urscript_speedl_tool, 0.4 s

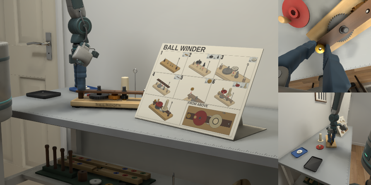R -240 287 1752, -1 100 0, 38 0 -93, 26. Base. Camera 367, 0 18 98, 100 1 0

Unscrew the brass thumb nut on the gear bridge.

speedl(in_tool([0.001, 0.001, 0.000, 0.00, -0.01, -0.01]), a=5)
rq_move(143)
set_base([0.000, 0.000, 0.000])
